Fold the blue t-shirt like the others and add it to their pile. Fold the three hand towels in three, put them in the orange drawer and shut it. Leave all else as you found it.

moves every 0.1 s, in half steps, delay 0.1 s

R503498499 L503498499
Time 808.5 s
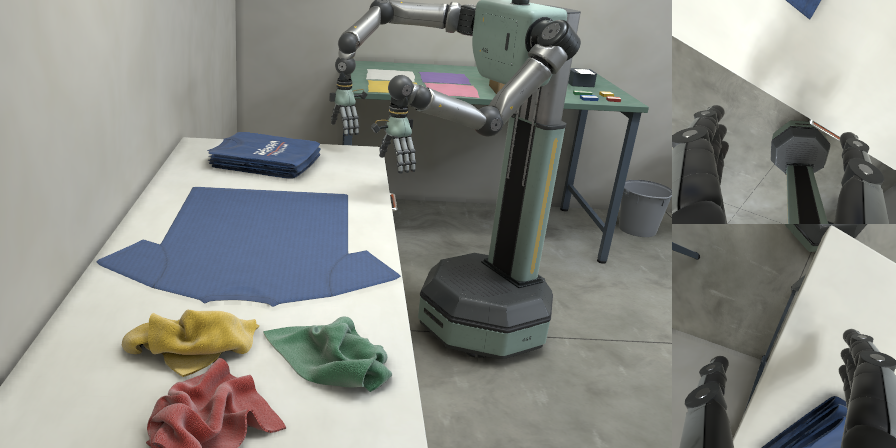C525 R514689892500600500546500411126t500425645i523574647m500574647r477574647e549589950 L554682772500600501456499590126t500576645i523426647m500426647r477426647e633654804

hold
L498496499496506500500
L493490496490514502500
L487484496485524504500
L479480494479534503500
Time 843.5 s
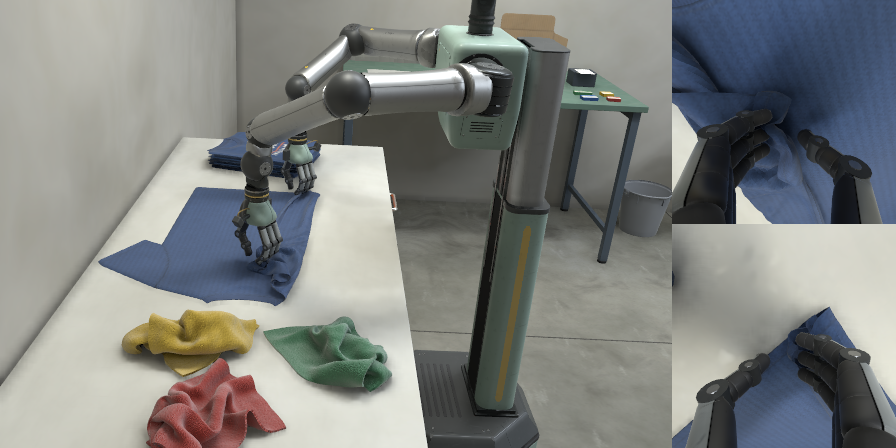C525 R477701757500600500575500434031t500475645i523522647m500524647r477523646e519594807 L458700638500600500415500552031t500525645i523478646m500477646r477477647e510588600

R494502502500490500500 L492502502500494500500
R492502504500486500500 L486504504500492502500
R488502504500484500500 L482504504500490502500
R486502504500482500500 L480502504500490500500
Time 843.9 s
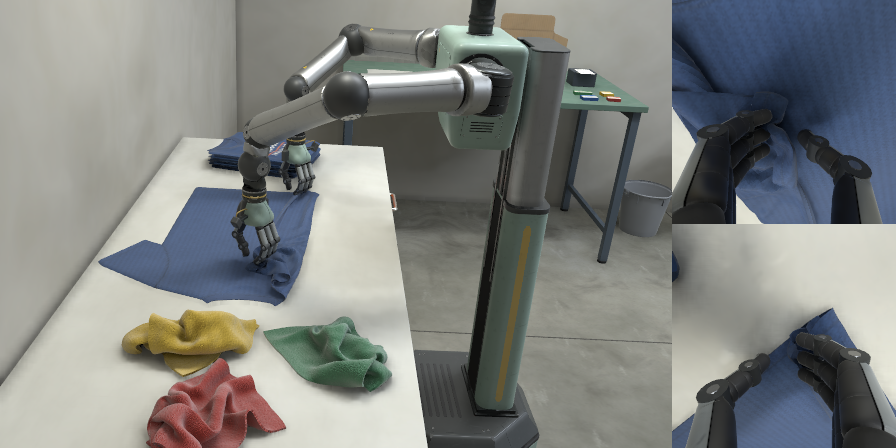C525 R476702758500600500579500439031t500475645i523522647m500523647r477523646e519594806 L456701638500600500412500548031t500525645i523478646m500477646r477477647e510589602

R486502504500484500500 L480502504500490500500
R486502504500486502500 L478502502500492500500
R488500502500488502500 L476500502500494500500
R486500502500490500500 L474500502500492502500
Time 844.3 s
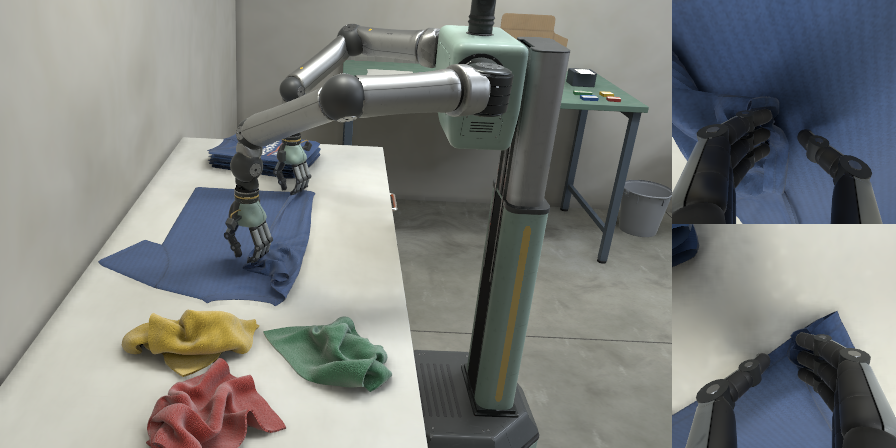C525 R472703758500600500586500449031t500475645i523522647m500523647r477523646e517594804 L451702639500600500409500542031t500525645i523478646m500477646r477477647e508591607

R486500502500492500500 L474500504500492502500
R484500500500492500500 L472500502500494500500
R484500500500490500500 L472500502500494500500
R484500502500490502500 L474500502500492500500
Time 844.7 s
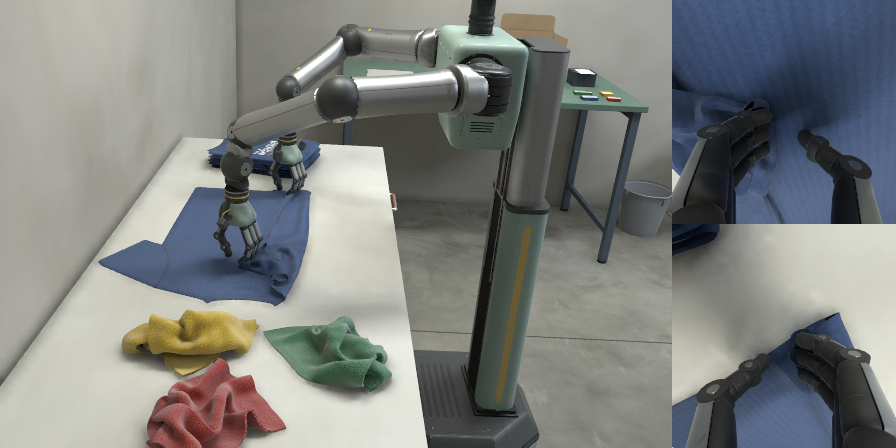C525 R469703759500600499589500455031t500475645i523523647m500523647r477523646e516594802 L445702640500600500407500537031t500525645i523477646m500477646r477477646e506594613

R484500502500492502500 L474498502500494502500
R482500500502494500500 L474498502500496502500
R480500498502494500500 L472498502498496500500
R476498498500494502500 L472498502498494500500
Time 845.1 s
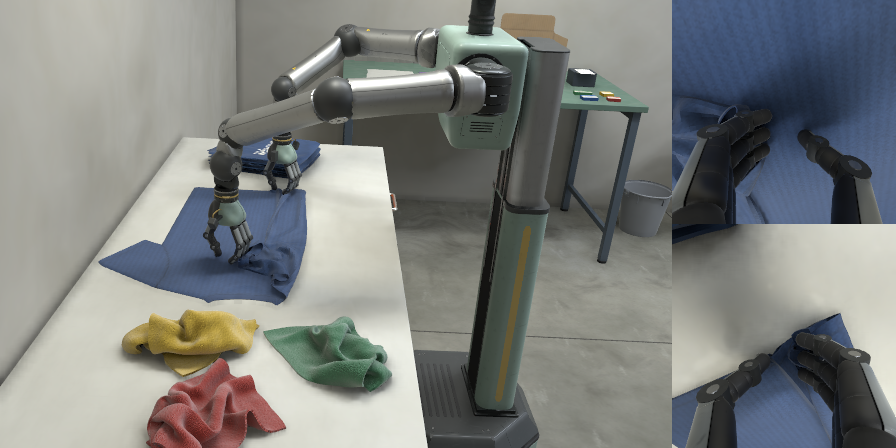C525 R465703759500600500592500461031t500475645i523523647m500523647r477523646e514594800 L439703641500600500406500533031t500525645i523477646m500477646r477477646e504596620

R474498500500494502500 L474498502500494500500
R476498500500494500500 L476496500
R482496502500494500500 L480494500500496502500
R488496506500494502500 L486492498500494502500
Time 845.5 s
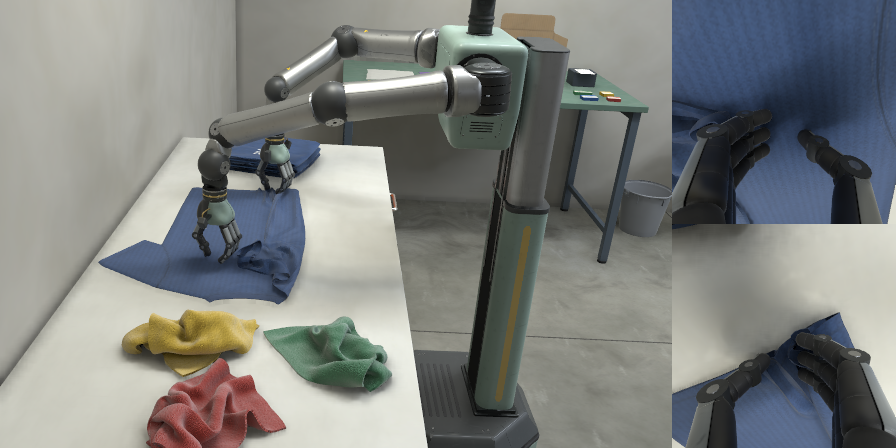C525 R459703759500600500594500465031t500475645i523523647m500523647r477523646e512594796 L432703641501600500404501530031t500525645i523477646m500477646r477477646e503602633

R492492510500492502500 L490488494500494502500
R494486514500490500500m500499499 L494484492500492502500
R494476516500488500500 L496476486500490500500
R496468516500488500500 L500470482500490500500
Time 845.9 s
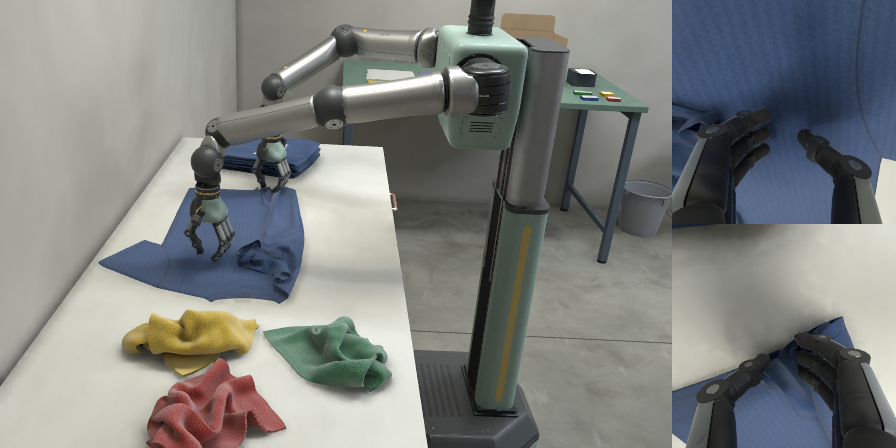C525 R456701761500600500596500471031t500475645i523523647m500523647r477523646e512593795 L428701640500600500403500525031t500525645i523477646m500477646r477477646e503605640

R498462518500488500500m500501500 L502462480500490500500
R500458520500488500500m500501501 L506458478500490500500e498484492
R500452522500486500500e506468506 L510454476500490500500e498480488
R502448522500486500500 L512450474500490500500e498474482
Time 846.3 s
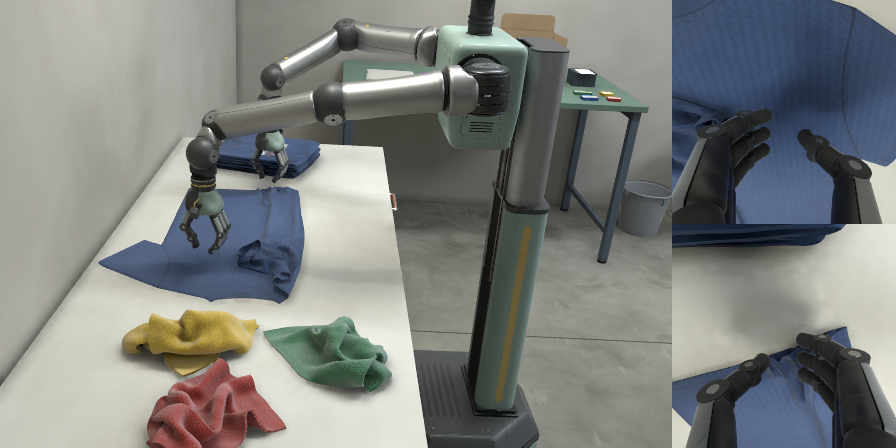C525 R455694765500600500598500480030t500475645i523523647m500523646r477523646e514588798 L426694636500600500402500518031t500525645i523477646m500477646r477477646e503602639

R504452520500490500500 L514454476500492500500
R506462516500492500500 L514464480500494500500e502468470
R504476512 L514478486e500472472
R502488504 L512488492e500488488
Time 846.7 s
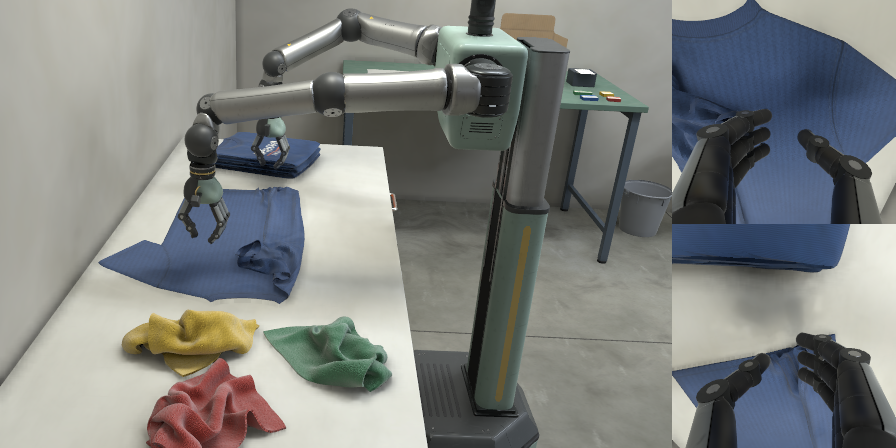C525 R456685770500600499599500488031t500475645i523523647m500523647r477523646e516582801 L427685632500600500401500511031t500525645i523477646m500477646r477477646e502595633

Le500506506
hold
hold
hold
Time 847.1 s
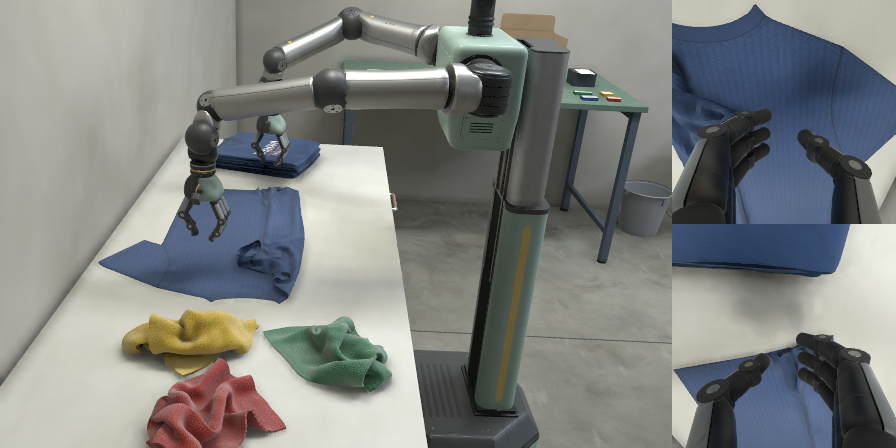C525 R455683771500600499599500489031t500475645i523523647m500523647r477523646e516581802 L427683631500600500401500511031t500525645i523477646m500477646r477477646e502593631

hold
hold
hold
R502498498
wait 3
Lt500505502i500491503m500495502r500492502
Lt500516504i500476504m500480504r500474505
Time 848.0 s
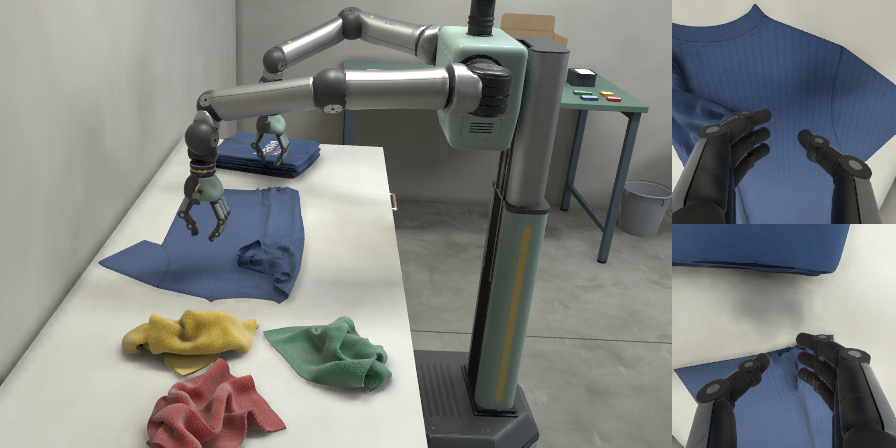C525 R455683770500600499599500489031t500475645i523523647m500523647r477523646e516581802 L428683631500600500401500511032t500525645i523476647m500476647r477476647e502593631

Lt500536504i500447498m500464503r500448498
Lt500543500i500437487m500460499r500431482
Lt500538497i500449484m500466496
Lt500525495r500469483
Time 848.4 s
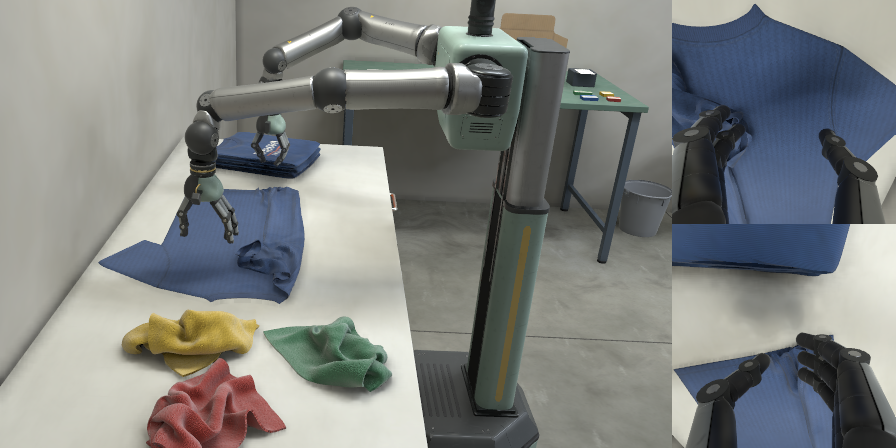C525 R455683770500600499599500489031t500475645i523523647m500523647r477523646e516581802 L428683631500600500401500511100t500558649i523422645m500440650r477419643e502593631

Lt500512496i500487491r500487490
Li500491493
Li500493494
Rt500495502i500509502m500505501r500508503
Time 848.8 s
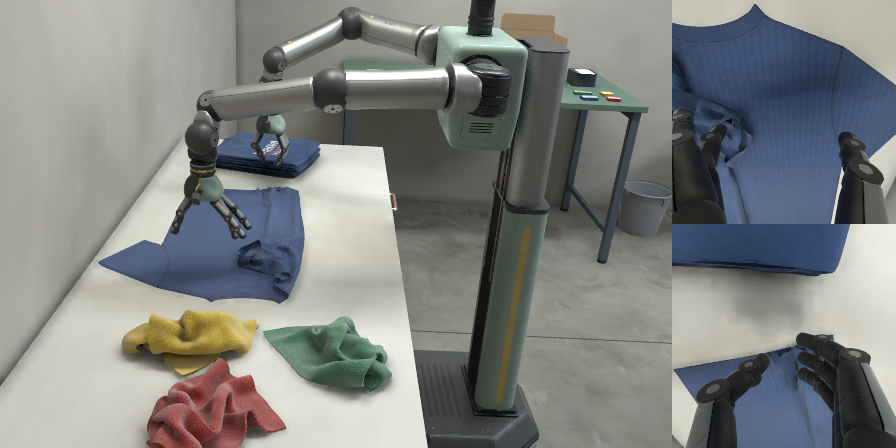C525 R455683770500600499599500489031t500475645i523523647m500523647r477523646e516581802 L428683631500600500401500511126t500574645i523401632m500426647r477398630e502593631

Rt500484504i500526505m500520504r500524504
Rt500464504i500553498m500537503r500553498
Rt500458500i500569482m500543499r500563487
Rt500463497m500534496r500551484
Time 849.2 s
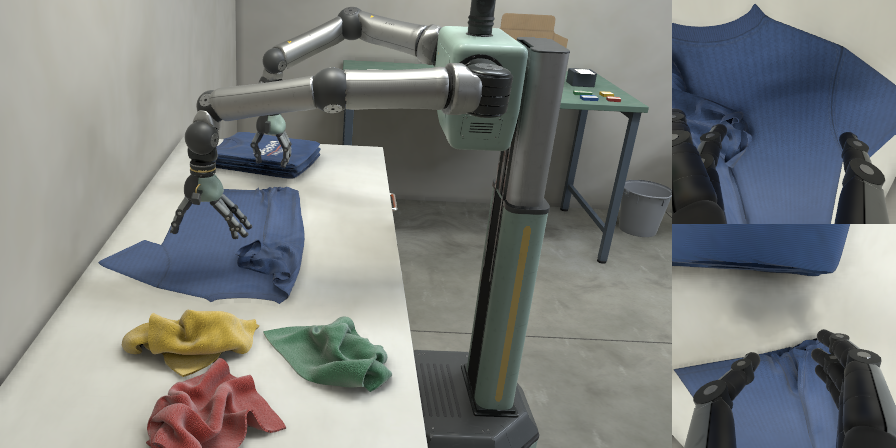C525 R455683770500600499599500489075t500455650i523558651m500548651r477557650e516581802 L428683631500600500401500511126t500575645i523398629m500426647r477398629e502593631

Rt500475495i500531483r500528486
Rt500487496i500513490r500513491
Rr500509492
Rt500499499m500500499 Lt500499500m500501500
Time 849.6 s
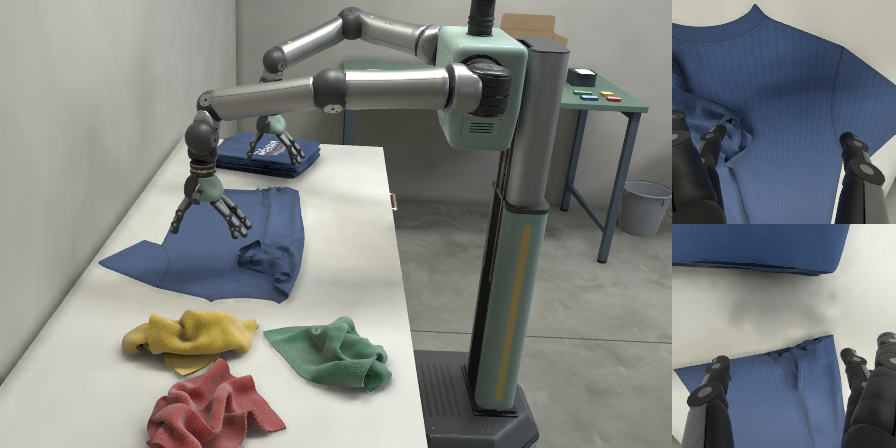C525 R455683770500600499599500489126t500426646i523600631m500574647r477596634e516581802 L428683631500600500401500511126t500575645i523398629m500426647r477398629e502593631

R504498498t500503499m500496499r500505496 L510500500t500495500m500504500
R504500496t500507500m500492500 L512500500t500492500m500508500
R504502496500498500500t500510500m500490500 L516502500500498500500t500490500m500510500
R504504494t500511500m500489500 L518504500t500489500m500511500
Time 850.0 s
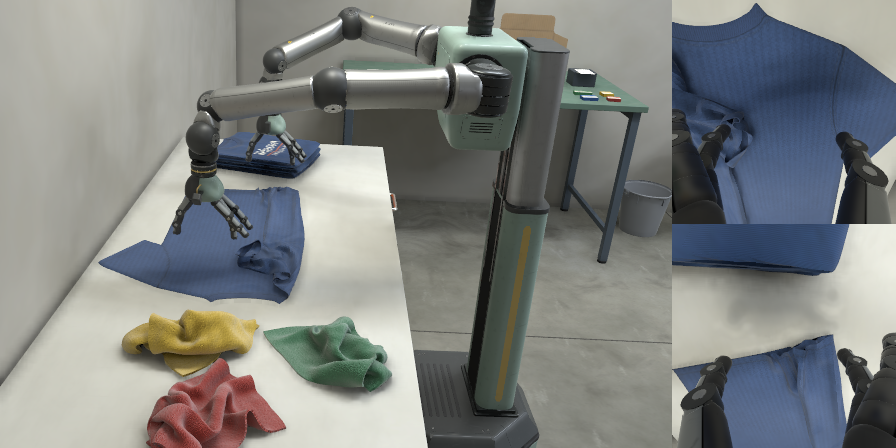C525 R456684770500600499599500489117t500432646i523602629m500566647r477603629e516581802 L428684631500600500401500511116t500568645i523398629m500434647r477398629e502592629

R506504492500498500500t500509500m500489500 L520504500500498500500t500491500m500511500
R506506490t500507499m500489500 L522504500t500493500m500511500
R506508490500498500500t500506499m500489500 L524504500500498500500t500494500m500511500
R506508490t500506499m500489500 L524506502500496502500t500494499m500511499
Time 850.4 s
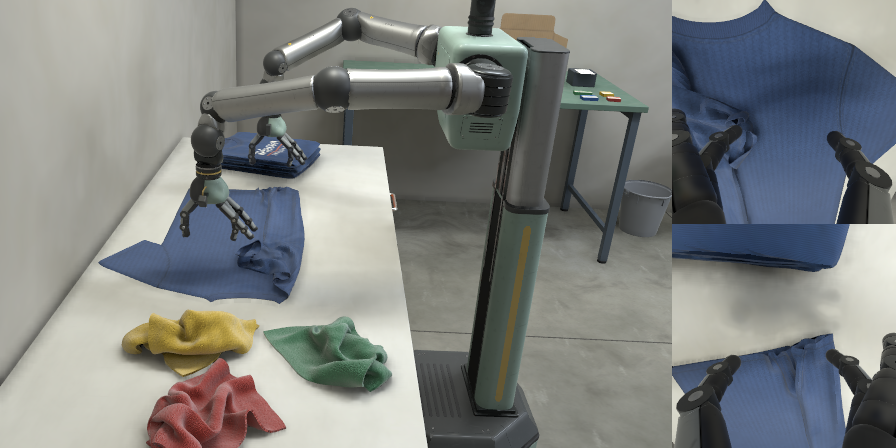C525 R456685768500600499600500491094t500441645i523602629m500553647r477603629e516582801 L432685631500600500400500510094t500559646i523398629m500447647r477398629e503590621

R506506490500496500500t500507500m500489500 L524506502t500493499m500511499
R506506490t500508500m500488500 L524506502500498500500t500493500m500511500
R506508490502498502500t500508500m500488500 L522506502t500492500m500511500
R506508490500498502500t500509500m500490500 L520506502500498500500t500491500m500506500
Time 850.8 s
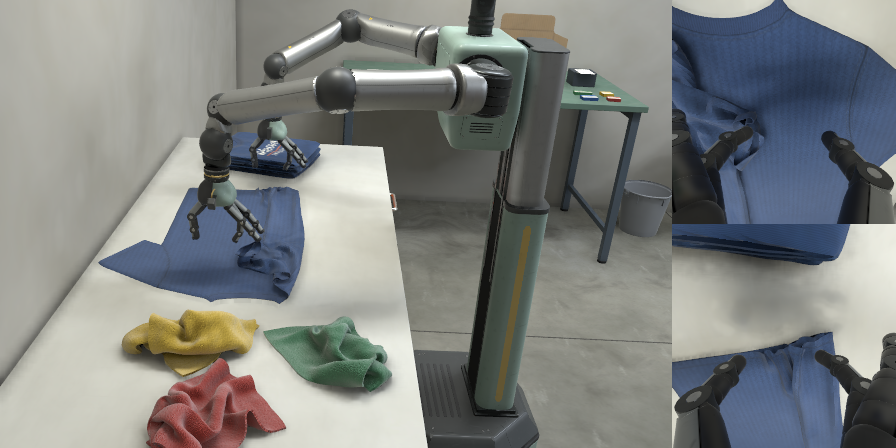C525 R457687766500600500600500493076t500447645i523602629m500541647r477603629e515583800 L435687631499600499400500508077t500553645i523398629m500458646r477398629e505590615

R506508492500498500500t500509500m500495500 L520506502502496500500t500491500m500505500
R506508492500498500500t500509500m500496500 L522506502t500491500m500505500
R506508490500498500500t500509500m500498500 L522506502500498500500t500491500
R506506490500498500500t500509500 L522506502500498500500t500491500m500503500
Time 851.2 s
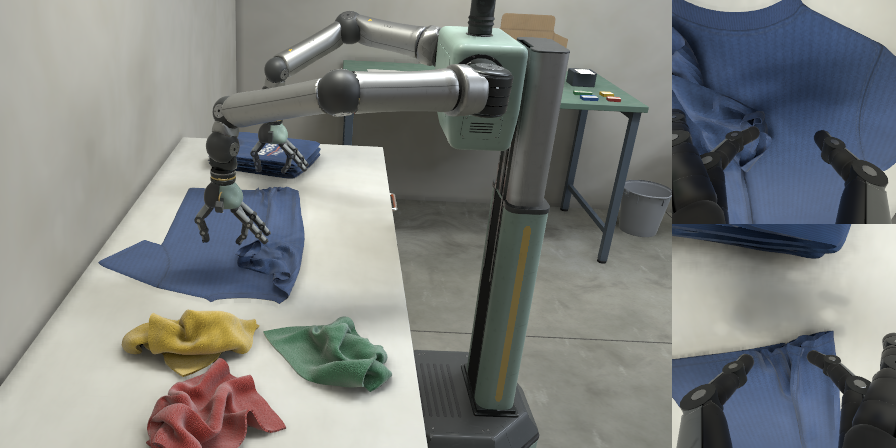C525 R458690764500600500600500494058t500458645i523602629m500534647r477603629e515584800 L440688632500600500400500506059t500542645i523398629m500466646r477398629e507590609

R506506490500496500500t500502499m500495499 L520506502500498500500t500498500m500504500
R506508490t500508499i500498502m500484497r500496503 L520506502500498500500t500491499i500503503m500516497r500502502
R506508490500498500500t500502500i500501500m500501500r500500501 L520506504500498500500t500498500i500500499m500500501r500499500
R504508490500498500500t500503500 L520506502500498500500t500497500m500497501
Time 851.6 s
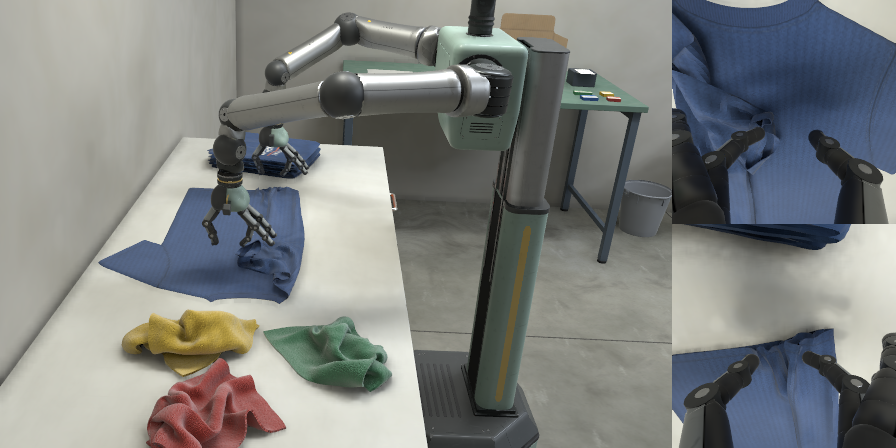C525 R458692762500600500600500496043t500464645i523602630m500524645r477600631e514585798 L444690632499600500400500504042t500535645i523398630m500475645r477398630e508590605

R504506492r500502498 L518504502500498500500i500499499m500492501
R506504494500498500500m500504500 L516502500500498500500i500496496
R506502496m500501500 L512502500i500496496
R504502496 L510502502
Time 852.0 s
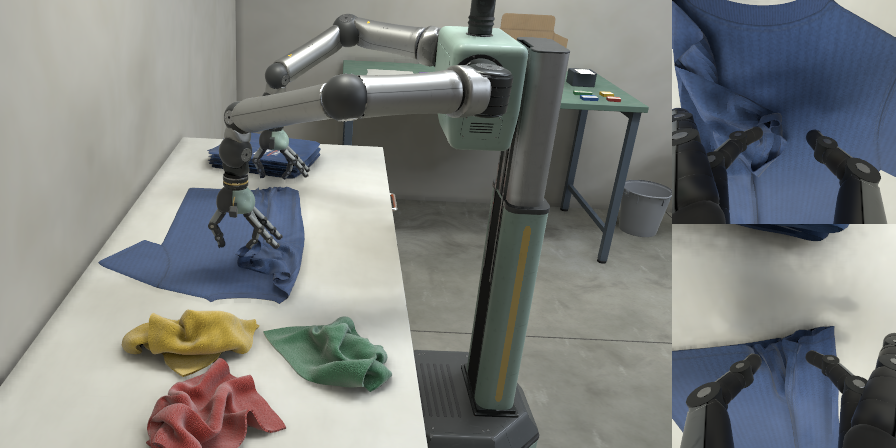C525 R459693760500600500600500498051t500465645i523603629m500533647r477602629e514586798 L446691632500600500400500503050t500535645i523400631m500468647r477397629e509590603

Li500496497
R502500500
Li500497497
Li500499499
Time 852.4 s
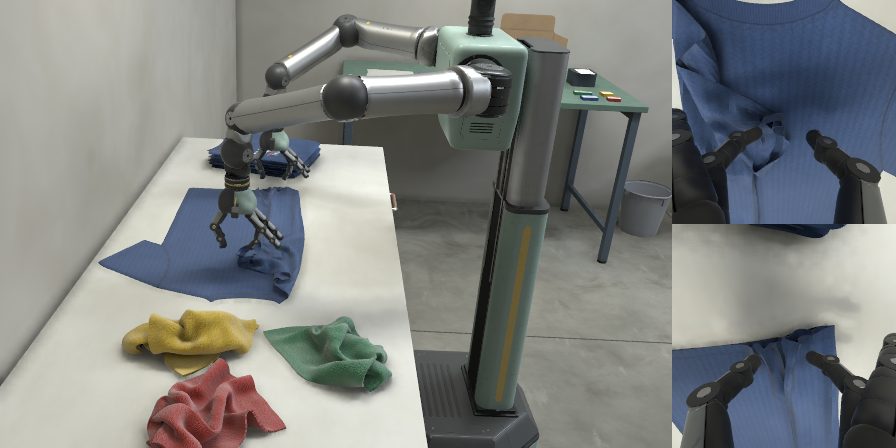C525 R459693760500600500600500498051t500465645i523603629m500533647r477602629e513586798 L447692633500600500400500503050t500535645i523397629m500467646r477397629e509590603

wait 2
R506500500t500503500m500497500 L506500498t500497500m500503500
R508504502t500506500m500494500 L510504498t500495500m500505500
R512508502t500509500m500491500 L514510496t500495500
R514510502t500510500m500495500 L514514496t500495500m500505500
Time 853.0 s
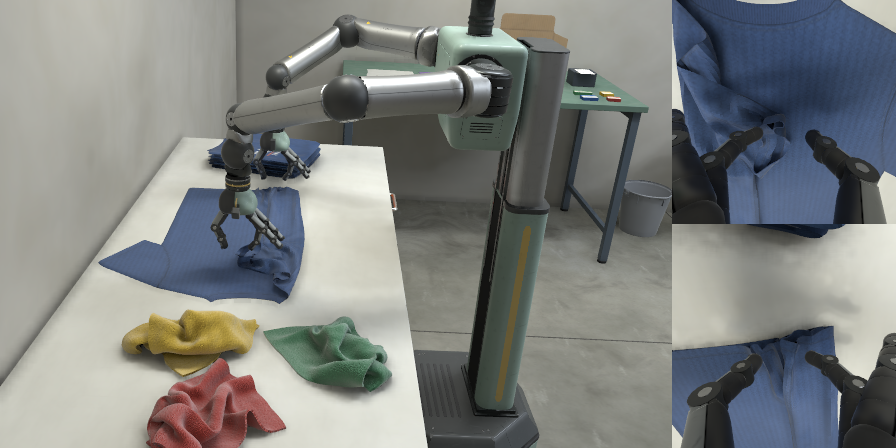C525 R460694760500600500600500498047t500466645i523603629m500531647r477602629e514586798 L448692633500600500400500503047t500533645i523397629m500469647r477397629e510591602

R512512502t500505500m500495500 L512514496t500496499i500501501m500505499r500501501
R508512500t500505500m500496500 L510516498t500489497i500505504m500516496r500503503
R506514500t500505499i500498502m500490498r500499501 L508518500t500498500i500501500m500502500r500501500
R504516500t500501500i500499500m500499500r500501500 L506518500i500499499m500497501
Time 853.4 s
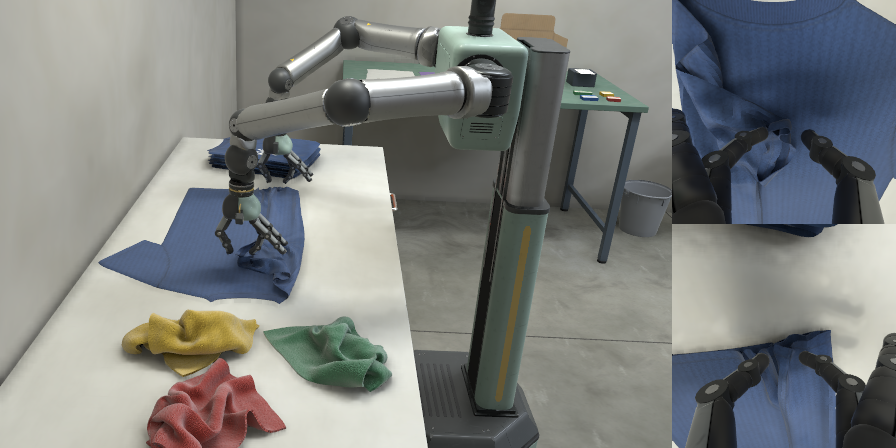C525 R462697761500600500600500498032t500474645i523603629m500524647r477602629e514588799 L450695632500600500400500503033t500528644i523398630m500477646r477398629e510592600

R504516500t500503499i500499501m500496499r500500501 L502516500m500493502
R504514500t500500501i500500499m500503501 L502516500i500498499
R502512500i500503497r500499501 L504514500r500499500
R502508500i500503498 L504510500r500500501
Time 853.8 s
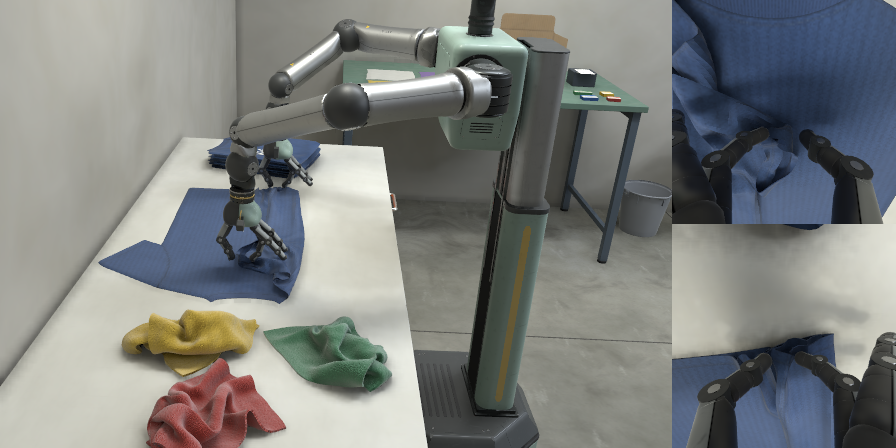C525 R462701761500600500600500498026t500477645i523600631m500520646r477602630e514590798 L450700632500600500400500503035t500527645i523397628m500475646r477398629e510595601

R502504500i500504496r500501499 L502504500r500500501
Ri500502498
hold
Lr500499499
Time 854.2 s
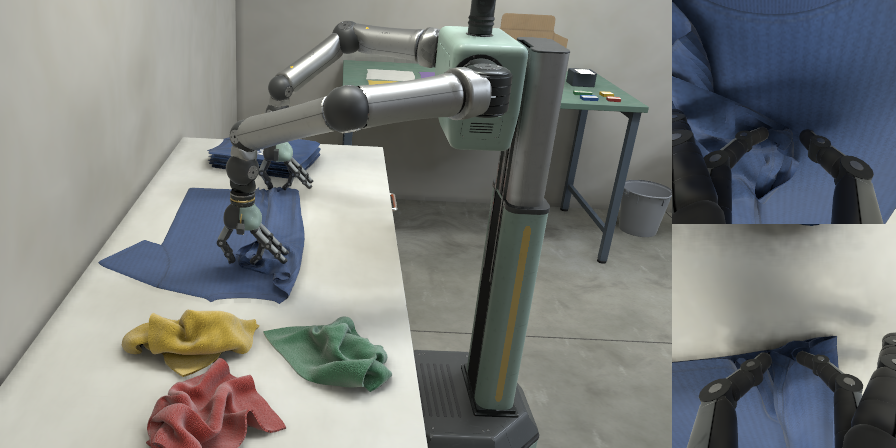C525 R462702761500600500600500498028t500476645i523603629m500522647r477602630e514591798 L450701632500600500400500503035t500527645i523397629m500475646r477398630e510596601

Rt500503499m500498500 Lt500498500m500501500
Rt500506499m500495500 Lt500495500m500505500
R500498498
R498498498t500505500m500495500 Lt500495500
Rt500505500m500495500 L504498502t500495500m500505500
R500498498t500504500m500495500 Lt500495500
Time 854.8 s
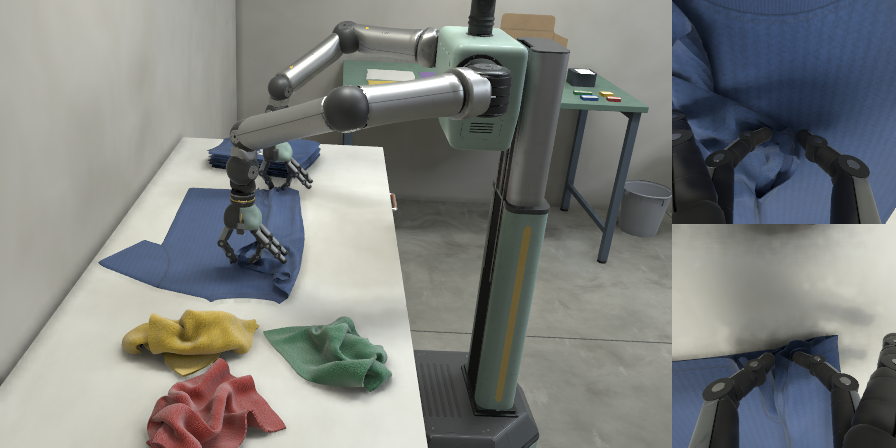C525 R462702760500600500600500498019t500481645i523603629m500517647r477601630e513591798 L450701632500600500400500503026t500523645i523397629m500479646r477399630e510596601

R500498498t500505500m500495500 Lt500495500m500505500
R500498498t500505500m500495500 L502500502t500495500m500505500
R500498498m500495500 Lt500495500m500505500
Rt500505500m500495500 L504498502t500495500m500505500
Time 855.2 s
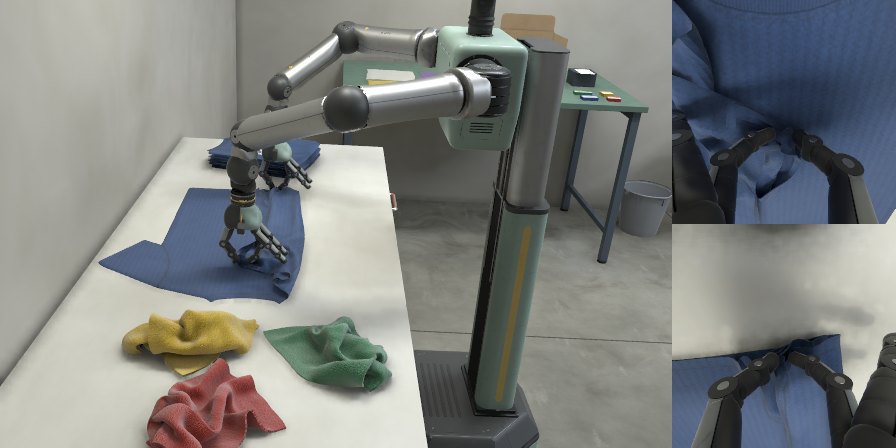C525 R461702760500600500600500498008t500486645i523603629m500512647r477601630e513591797 L450701632500600500400500503016t500518645i523397629m500484646r477399630e510596601

Rt500505500m500495500 Lt500495500m500505500
Rt500505500m500495500 Lt500495500m500505500
Rt500505500m500494500 Lt500495500m500505500
Rt500506500m500493499 Lt500495500m500505500
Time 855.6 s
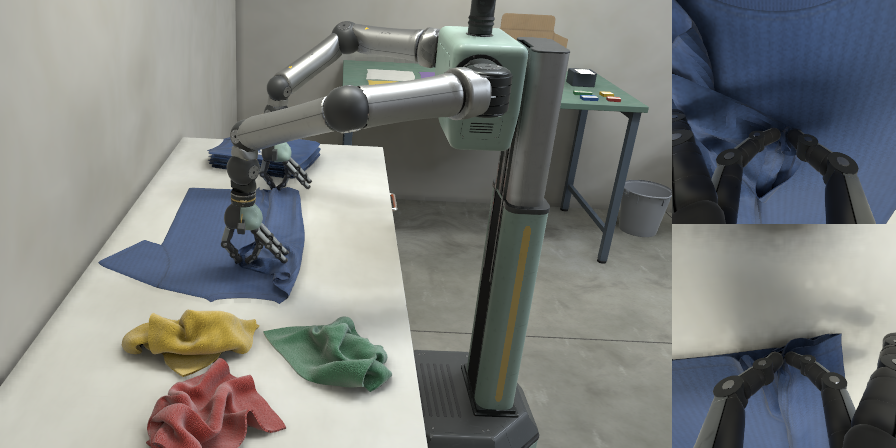C525 R461702760500600500600500498001t500490645i523603629m500509648r477601630e513591797 L450701632500600500400500503006t500512645i523397629m500489647r477399630e510596601

Rt500507499m500492498 Lt500495500m500505500
Rt500512494i500498502m500481490r500499500 Lt500495500m500506500
Rt500522487i500494505m500466479r500497502 Lt500494499m500507499
Rt500530481m500456468r500494505 Lt500495499m500506499
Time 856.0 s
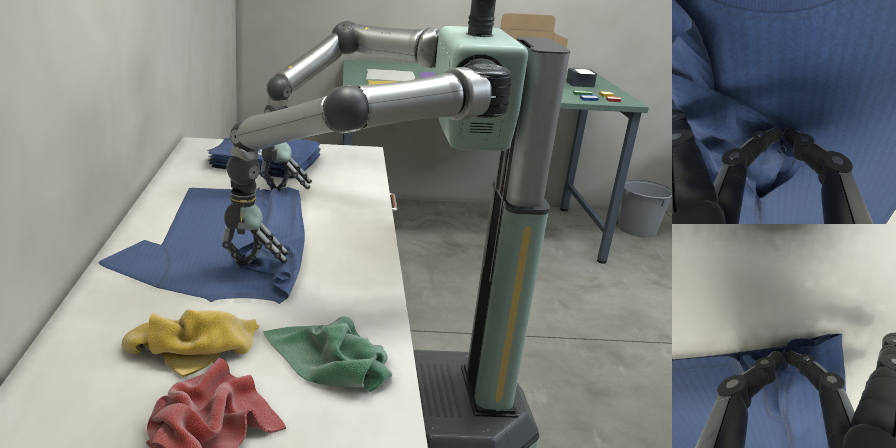C525 R461702760500600500600500498000t500491646i523602630m500508649r477600632e513591797 L450701632500600500400500503001t500510646i523397629m500491648r477399630e510596601

Ri500494505r500494504 Lt500487494i500502501m500519491r500501500
Ri500494505r500495503 Lt500477488i500504504m500533480r500503503
Ri500494505r500497502 Lt500470481i500506505m500543468r500506505
Ri500493505r500499500 Li500506505m500542469r500506505
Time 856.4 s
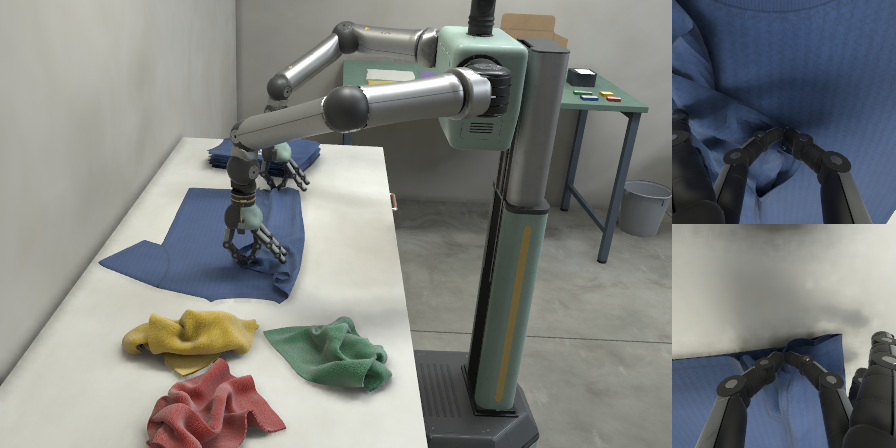C525 R461702760500600500600500498000t500491646i523595635m500507648r477589640e513591797 L450701632500600500400500503000t500509646i523400631m500492648r477402633e510596601

Li500506505r500507505
Lt500471482i500506505r500506504
Ri500496502r500503498 Li500507505r500504503
Ri500496502 Lr500505503
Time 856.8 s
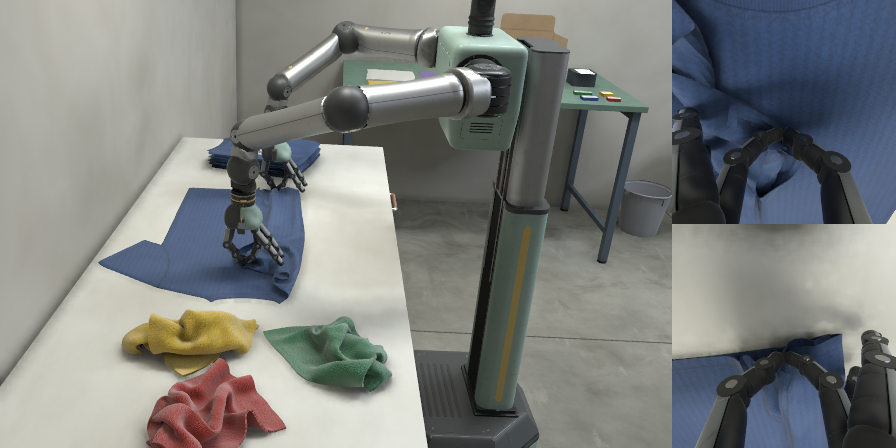C525 R461702760500600500600500498000t500491646i523589640m500507648r477585643e513591797 L450701632500600500400500503000t500508646i523406637m500492648r477409639e510596601

R500500502i500496502 Lr500505503
Ri500495503 Li500503502r500503502
Ri500495502 Li500504502r500503502
Ri500496502
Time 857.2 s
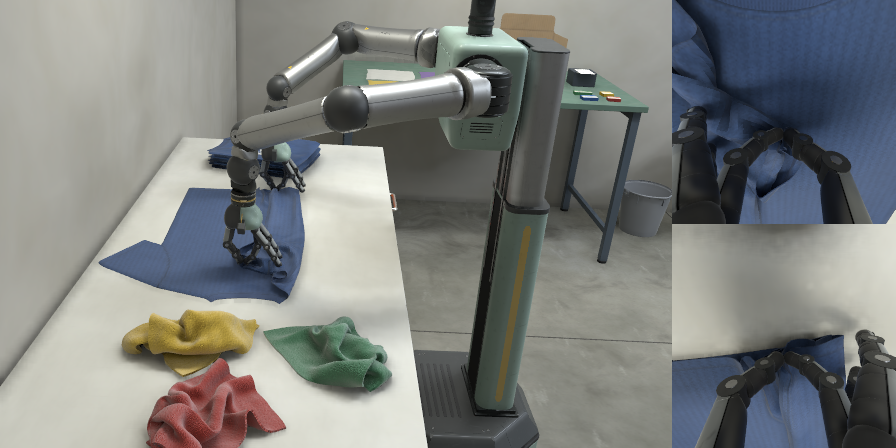C525 R461702760500600500600500498000t500491646i523584643m500507648r477585642e513591797 L450701632500600500400500503000t500508646i523412640m500492648r477413641e510596601

Lr500501500
Ri500497501 Li500504502
Li500504502
Li500504502r500503501
